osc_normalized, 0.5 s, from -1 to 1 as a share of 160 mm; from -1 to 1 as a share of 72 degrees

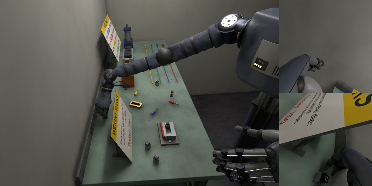R 659 -462 31, 14 -13 -98, 65 76 -1, 22, tips 15 21 124, 16 73 125, 6 44 74, -10 40 66, -21 39 59. L 541 156 389, 29 -85 -44, -96 -26 -12, 96, tips 15 12 123, 21 -106 124, 4 -106 125, -13 -107 122, -28 -104 102. Base. Camera 823 274 714, -37 -71 -60, -87 50 -4

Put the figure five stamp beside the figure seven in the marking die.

[0.000, 0.000, 0.000, 0.000, 0.000, 0.000, 1.00, 0.006, 0.073, -0.009, 0.005, -0.076, -0.009, 0.000, 0.000, -0.013, 0.000, 0.004, -0.008, -0.001, 0.007, -0.006, 0.000, 0.000, 0.000, 0.000, 0.000, 0.000, -1.00, 0.000, 0.000, 0.000, 0.000, 0.000, 0.000, 0.000, 0.000, 0.000, 0.000, 0.000, 0.000, 0.000, 0.000, 0.000, 0.000, 0.000, 0.000]
